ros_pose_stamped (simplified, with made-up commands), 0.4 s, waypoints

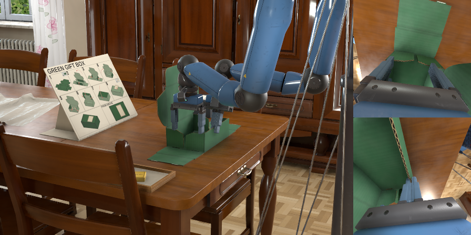R 408 -19 62, -3 34 -94, -99 -13 -2, 2. L 461 77 83, 0 0 -100, 99 13 0, 93. Base. Camera -587 1659 636, 55 -79 -26, -82 -57 0
right_pose: {position: {x: 0.4077, y: -0.0193, z: 0.0624}, orientation: {x: -0.742, y: 0.647, z: 0.127, w: 0.121}}
right_gripper: {position: 0.0025}
left_pose: {position: {x: 0.4612, y: 0.0774, z: 0.0833}, orientation: {x: -0.659, y: -0.752, z: -0.002, w: 0.001}}
left_gripper: {position: 0.0927}
base: {forward: 0.0000, left: 0.0000, turn_left: 0.000}

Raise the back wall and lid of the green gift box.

right_pose: {position: {x: 0.4086, y: -0.0187, z: 0.0622}, orientation: {x: -0.741, y: 0.649, z: 0.129, w: 0.115}}
right_gripper: {position: 0.0225}
left_pose: {position: {x: 0.4591, y: 0.0769, z: 0.0692}, orientation: {x: -0.658, y: -0.753, z: 0.000, w: 0.002}}
left_gripper: {position: 0.0937}
base: {forward: -0.0001, left: -0.0002, turn_left: 0.000}
